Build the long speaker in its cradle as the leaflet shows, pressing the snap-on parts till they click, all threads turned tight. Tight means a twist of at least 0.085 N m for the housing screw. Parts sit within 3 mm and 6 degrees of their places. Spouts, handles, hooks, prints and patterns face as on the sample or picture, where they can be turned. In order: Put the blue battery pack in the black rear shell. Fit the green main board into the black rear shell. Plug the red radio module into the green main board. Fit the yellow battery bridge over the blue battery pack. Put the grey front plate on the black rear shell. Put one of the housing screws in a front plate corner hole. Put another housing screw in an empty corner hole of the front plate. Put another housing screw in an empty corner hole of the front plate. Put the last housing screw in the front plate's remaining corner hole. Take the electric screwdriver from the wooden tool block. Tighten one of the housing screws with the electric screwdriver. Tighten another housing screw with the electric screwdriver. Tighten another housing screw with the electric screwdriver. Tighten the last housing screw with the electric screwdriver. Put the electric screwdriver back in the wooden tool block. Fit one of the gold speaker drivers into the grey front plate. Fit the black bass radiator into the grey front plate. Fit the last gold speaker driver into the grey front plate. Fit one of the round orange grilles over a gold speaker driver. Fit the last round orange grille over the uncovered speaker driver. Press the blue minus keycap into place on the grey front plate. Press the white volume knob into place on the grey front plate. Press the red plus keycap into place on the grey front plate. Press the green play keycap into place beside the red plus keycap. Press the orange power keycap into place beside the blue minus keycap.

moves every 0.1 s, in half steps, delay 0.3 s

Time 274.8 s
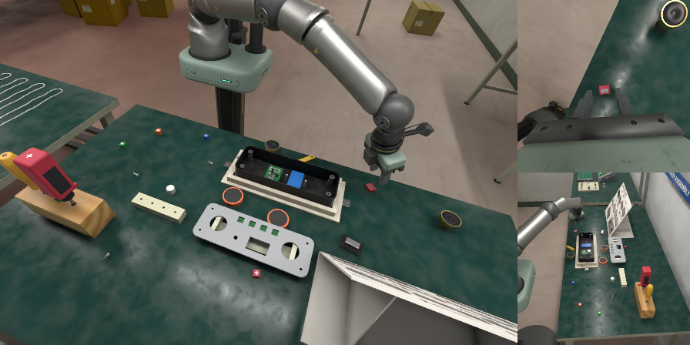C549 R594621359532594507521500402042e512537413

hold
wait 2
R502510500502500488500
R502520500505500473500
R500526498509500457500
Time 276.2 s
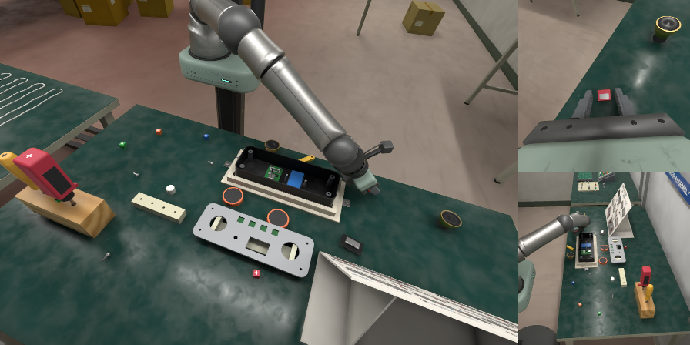C549 R594632359569571515521500402042e491548400

hold
R500500500500500500460
R500500500500500500460
R500500500500500500473
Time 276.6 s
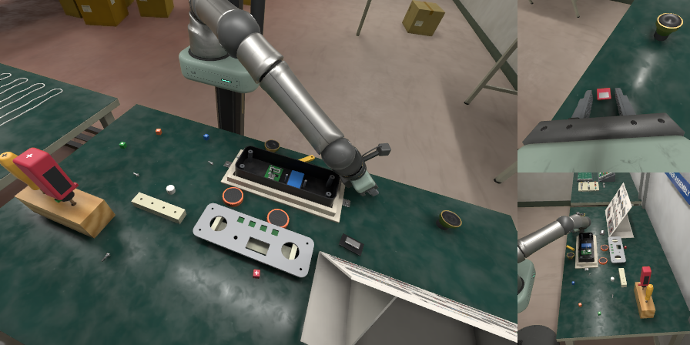C549 R594633359569571515521500402042e491549400

hold
R500496500500502502500
R498478498499506506500
R496456497498514510500
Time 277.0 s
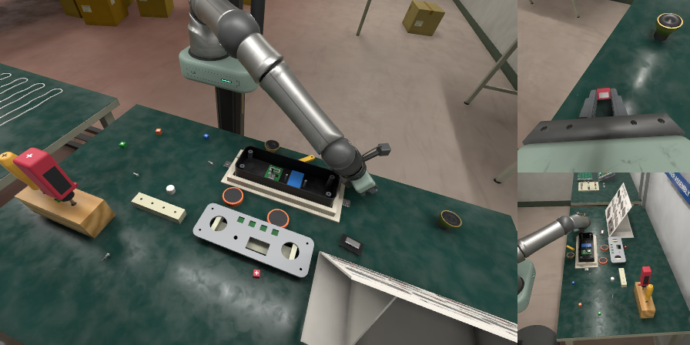C549 R594633359569571515521500402025e491549400

R486440497498530522500
R474434497499542535500
R458438496500548539500
R442452495505550538500
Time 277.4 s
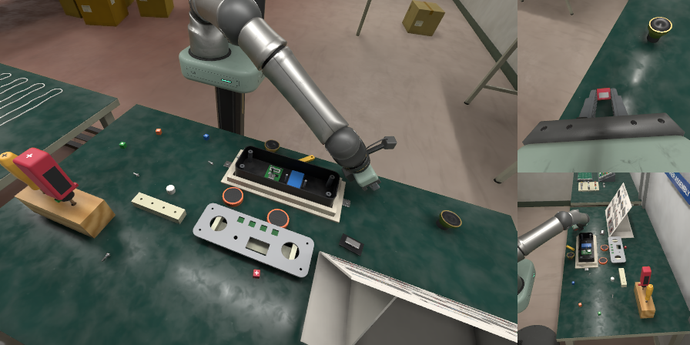C549 R592625358564577506509500400025e493535403

R431468497509552538500
R425482499511552537500
R424492501515552536500
R424500503520550534500
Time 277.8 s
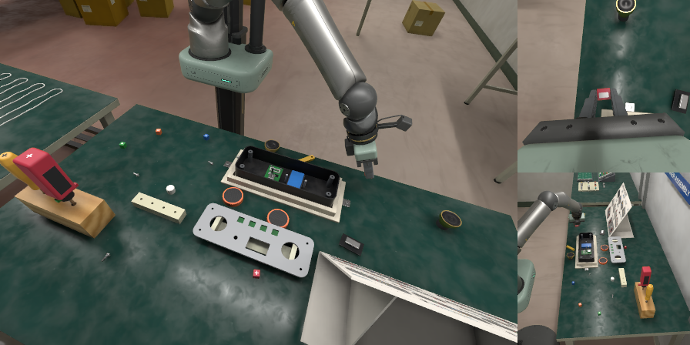C549 R581614357539591489472501404025e504513418

R427504506522550533500
R429504510524550531500
R429502510527550528500
R431502511530550524500
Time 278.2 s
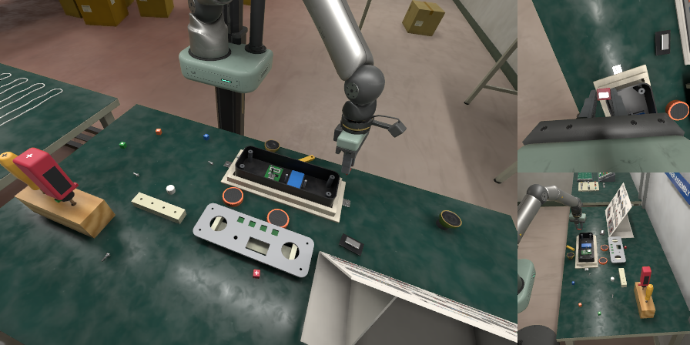C549 R564613358511599492437501422025e511510425

R433502511533550521500
R436500512533550519500
R434498513536550515500
R434498513537550509500
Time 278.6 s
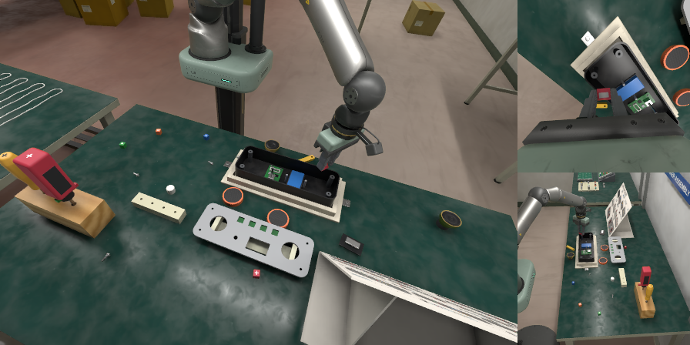C549 R548613360492598517410500456025e511515422

R435498512538550505500
R436500514538550503500
R435506512539550500500
R435516510537548497500
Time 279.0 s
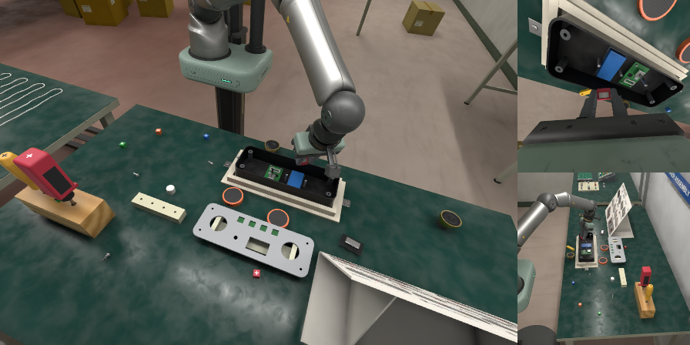C549 R535613363495590542401500488025e504522413

R450534506532544494500
R468546508526536493500e463544470
R485542503515522495500e483538482
R498528502e494522491
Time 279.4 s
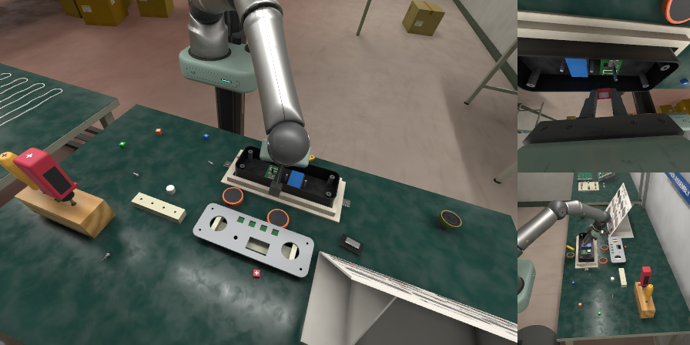C549 R522616365516576563403500525025e491528404

R500514500
hold
hold
hold
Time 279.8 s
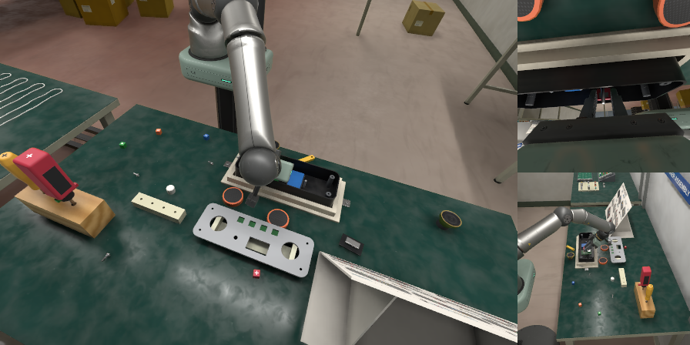C549 R520623365524571567406500534025e488534401

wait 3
R502504500
R502506500
R500508502
R500508502
R500510500
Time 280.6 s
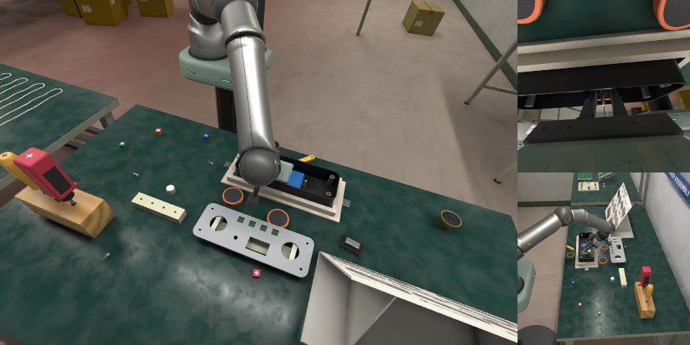C549 R520624365524571566406500534025e489534401

R500510498
R500508500
R500508500
R500510500
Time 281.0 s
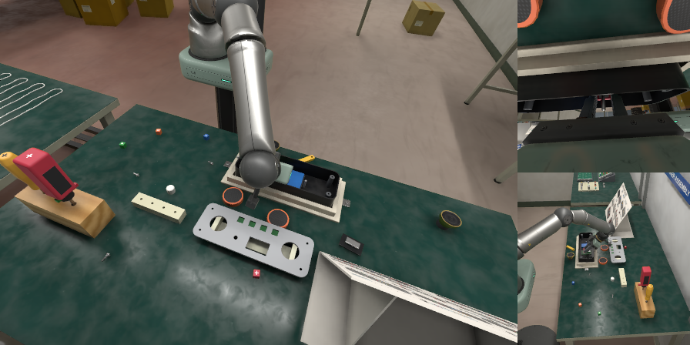C549 R520626365524571566406500534025e489536401

R500514500
hold
hold
R500510500
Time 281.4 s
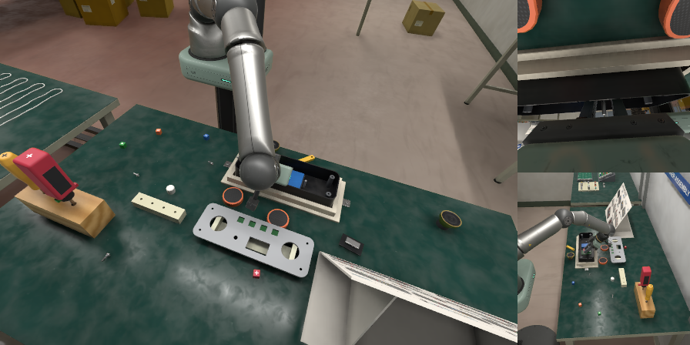C549 R520627365524570567406500534025e488537401

R500506500
R500504500
R500502500
hold
R500502500500500500500
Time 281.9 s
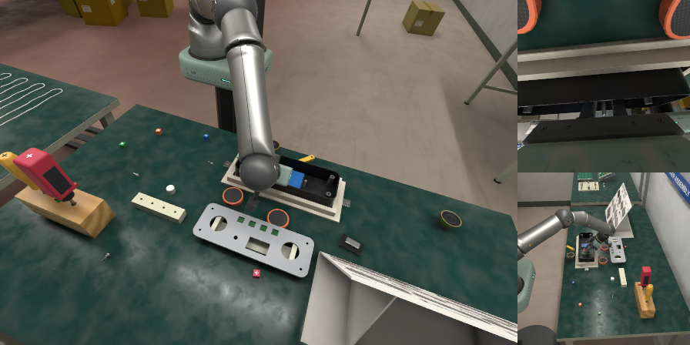C549 R520627365524571567406500534025e488537401

hold
hold
R500502500500500500510
R500502500500500500509
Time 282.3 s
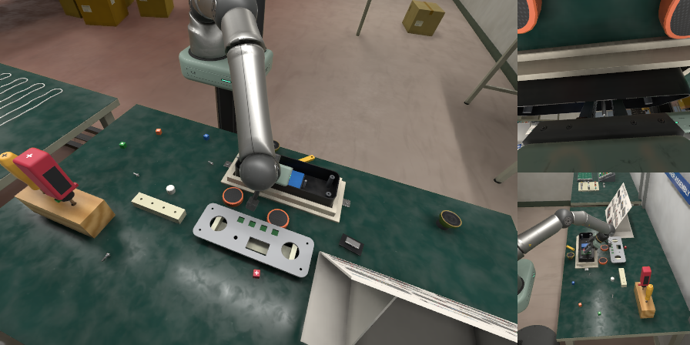C549 R520626365524571567406500534025e488537401

hold
hold
R500488500
R500466500498502502500
R511448506489508512500
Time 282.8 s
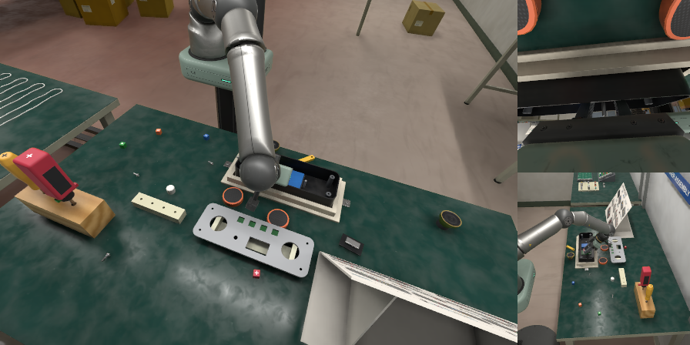C549 R520627365524571567406500534034e488537401

R529440520478520526500
R546450534471530535500
R555472539468534537500
R559492540467536534500
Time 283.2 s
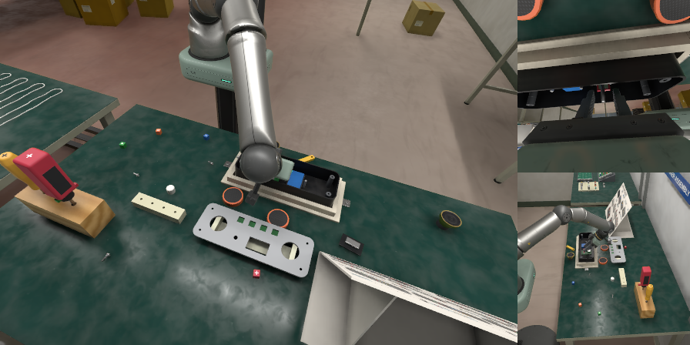C549 R522619366522576561408496538034e492522407

R561502543465536532500
R559514542464538528500
R559528540462540525500e577476595
R549542530463536521500e577500583
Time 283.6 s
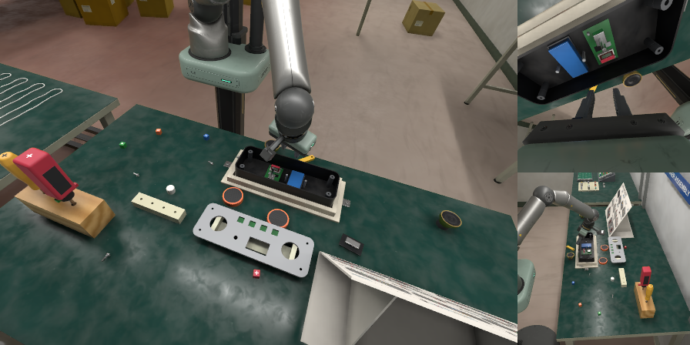C549 R534614375513593536424486563034e506504426

R531556518468530516500e564518559
R511552506480522508500e543524531
R504532503491510502500
R502516500
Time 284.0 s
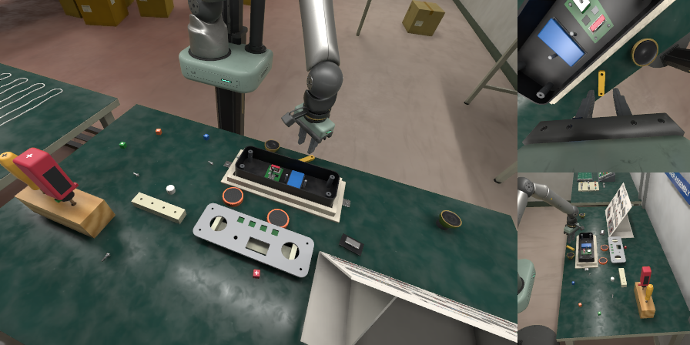C549 R545621383502600507446496584034e521503443

hold
hold
hold
hold
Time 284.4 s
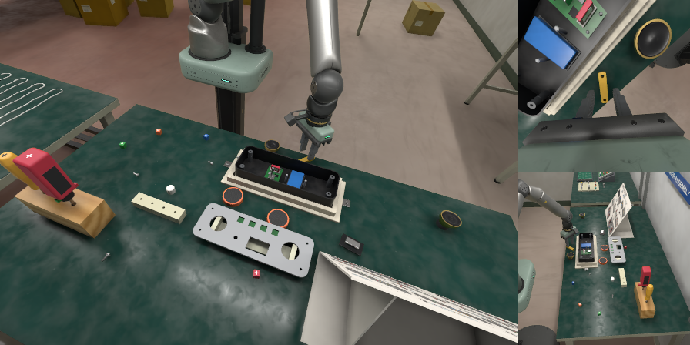C549 R546627384500600500453500588034e524505444

hold
R498512500
R498526500
R500528500
R500524500
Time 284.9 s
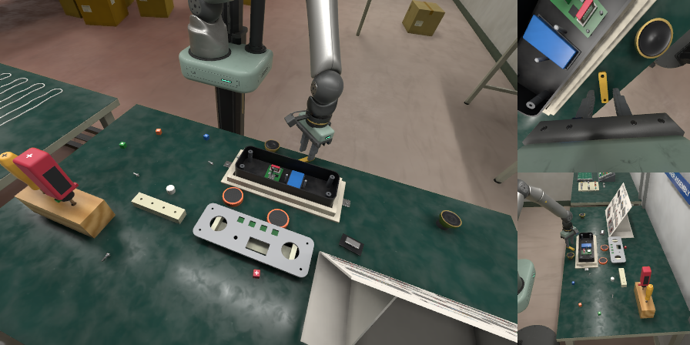C549 R546628384500600500453500588034e524506444

R500518500
R500514500
R500508500
hold
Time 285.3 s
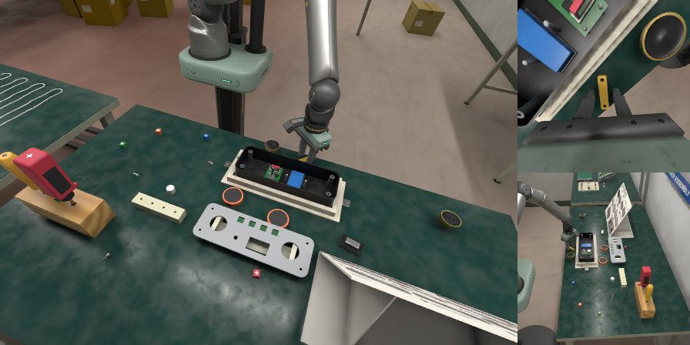C549 R546634384500600500453500588034e525509442

hold
hold
R500500500500500502466
hold
R500500500500500500500
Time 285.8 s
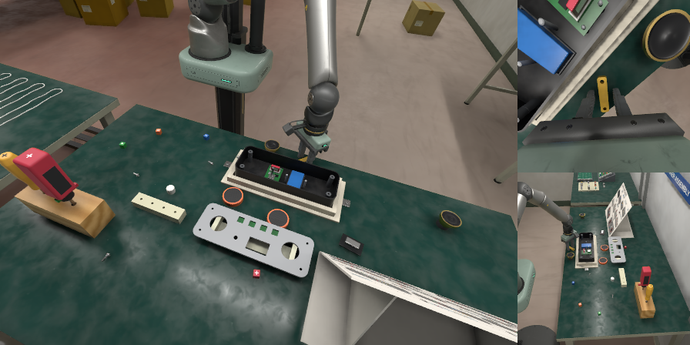C549 R546635384500600500453500588034e525510442

hold
R500488500500502500500
R500466500500508500500
R497442493500522500500
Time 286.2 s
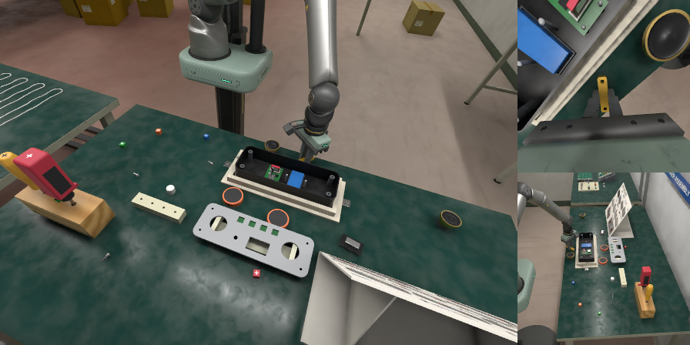C549 R546635384500600500453500588015e525510442

R491422482500540500500
R485422462500552500500
R475442440500558500500
R468470424500558500500
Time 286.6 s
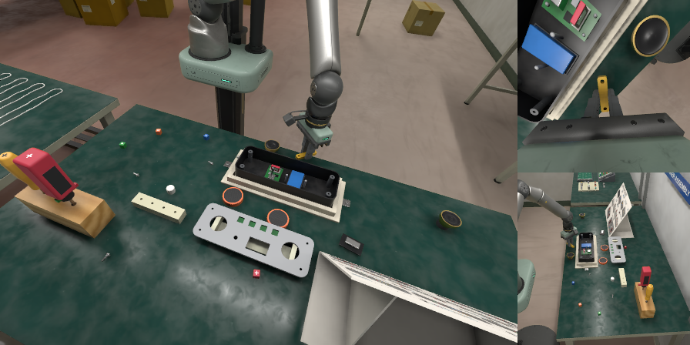C549 R545623382500600500468500595015e524504446

R464492415500558500500
R466514422500552500500
R474534438500542500500
R483538460500528500500
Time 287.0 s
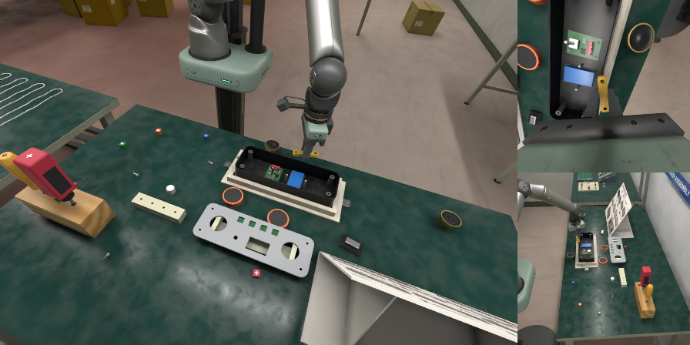C549 R539615366500600500512500599015e522507440

R493530482
R500518498498502500500
hold
hold
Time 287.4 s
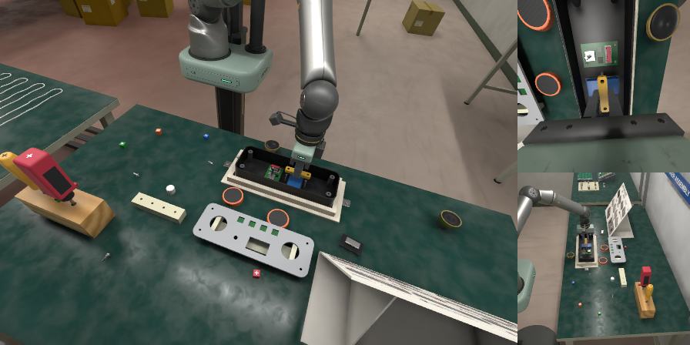C549 R535622357500600501534499594015e522516433

R500500500
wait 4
R500504500
R500508500
R498510500
R498510500
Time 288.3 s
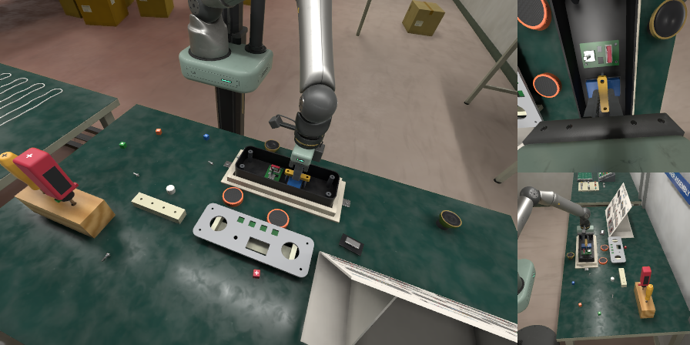C549 R535623357500600500534500594015e523516433

R500512500
R502512500
R500512500
R500508500
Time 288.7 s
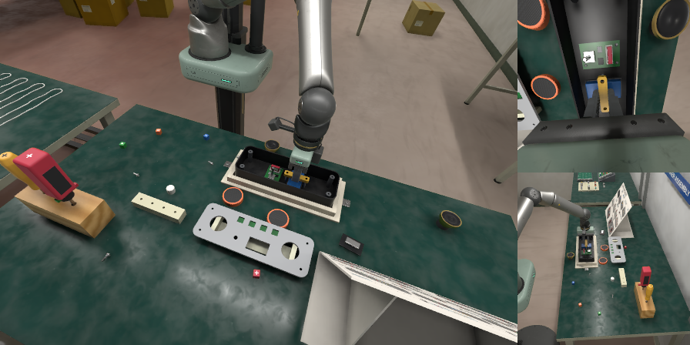C549 R535625357500600500534500594015e523517432

R500504500
hold
hold
R500502500500500500510
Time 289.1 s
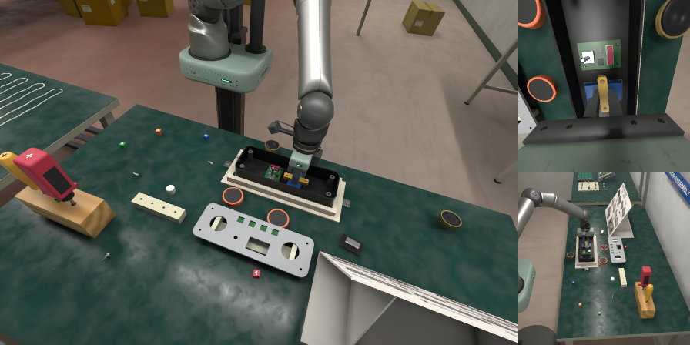C549 R535627357500600500534500594015e523518431

R500502500500500500509
hold
hold
R500492500
R498468498e500486510
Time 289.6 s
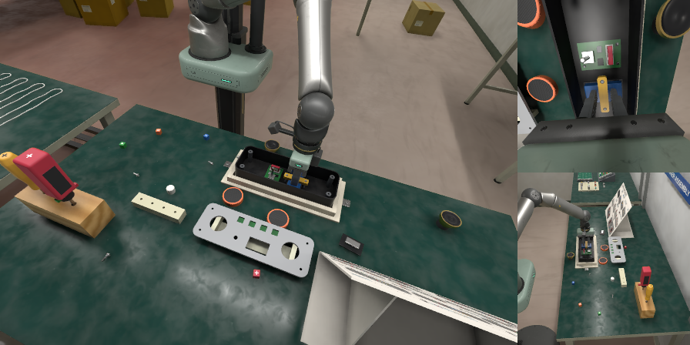C549 R535627357500600500534500594024e523518431

R489450484498500498500
R470446455499500496500
R451458429499500494500
R443476415497500493500
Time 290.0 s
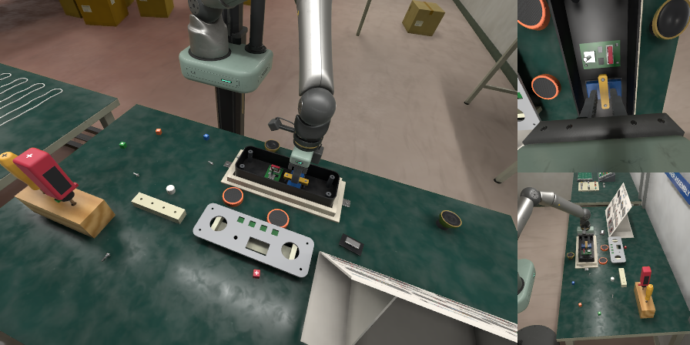C549 R534621356501600499533500594024e522516432

R440492411497500493500
R439500408498500491500
R439502408496500491500
R441504409496500491500
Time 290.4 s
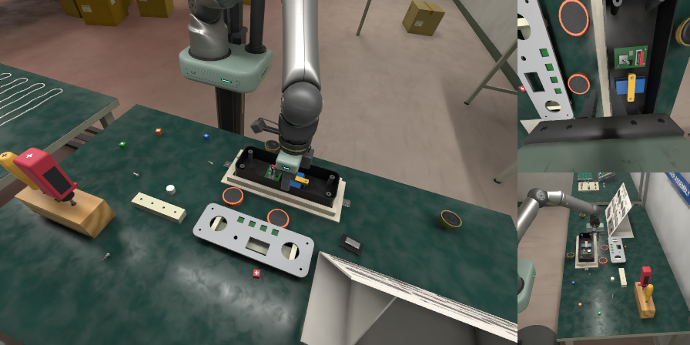C549 R521615336506600498533500594024e512518421

R443512415497500493500
R453526430497500495500
R469532451497500495500
R486526477
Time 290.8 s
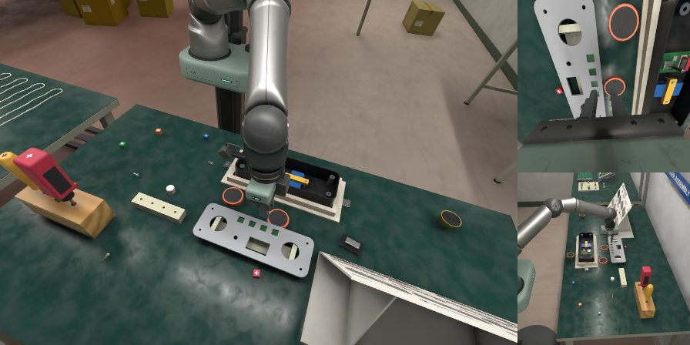C549 R509616318511599496533500594024e497530406

R495514493
R502506500
R500504500500500500500
hold
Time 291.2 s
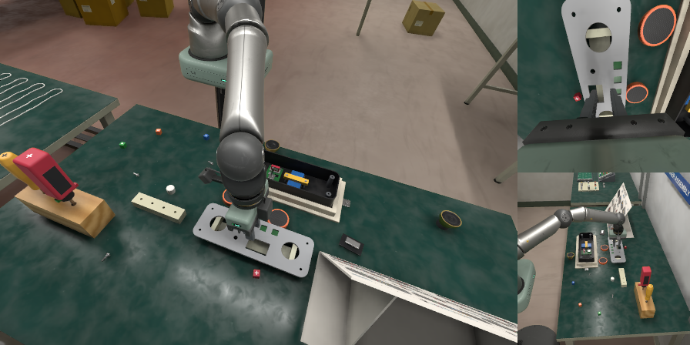C549 R505621312513599495533500594024e491539401

hold
hold
R500498500500500500540
R500500500500500500540
R500500500500500500540
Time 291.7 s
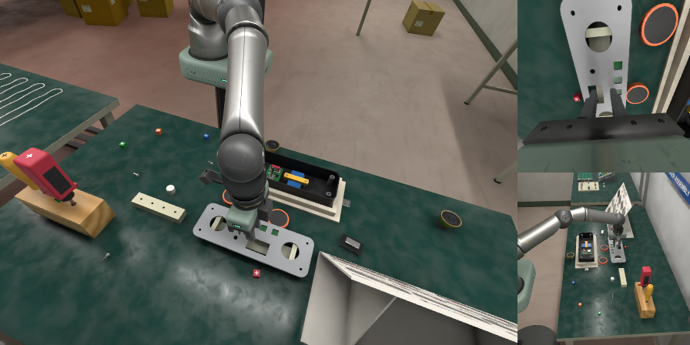C549 R505622312513599495533500594024e491539401

R500500500500500500540
R500500500500500500540
R500500500500500500513
hold
